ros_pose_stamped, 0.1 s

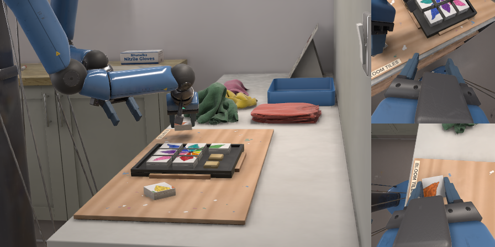R 427 157 59, -18 65 -73, 97 26 0, 53. L 284 34 99, 54 -43 -72, -62 -78 0, 70. Base. Camera 842 -1639 459, -21 95 -22, 98 21 -5
right_pose: {position: {x: 0.4271, y: 0.1567, z: 0.0589}, orientation: {x: -0.566, y: -0.739, z: -0.221, w: 0.289}}
right_gripper: {position: 0.0529}
left_pose: {position: {x: 0.2838, y: 0.0339, z: 0.0985}, orientation: {x: 0.875, y: -0.306, z: 0.354, w: 0.123}}
left_gripper: {position: 0.0699}
base: {forward: 0.0000, left: 0.0000, turn_left: 0.000}

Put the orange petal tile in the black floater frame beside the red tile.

right_pose: {position: {x: 0.4317, y: 0.1480, z: 0.0737}, orientation: {x: -0.595, y: -0.717, z: -0.233, w: 0.280}}
right_gripper: {position: 0.0439}
left_pose: {position: {x: 0.2836, y: 0.0339, z: 0.0985}, orientation: {x: 0.875, y: -0.306, z: 0.354, w: 0.123}}
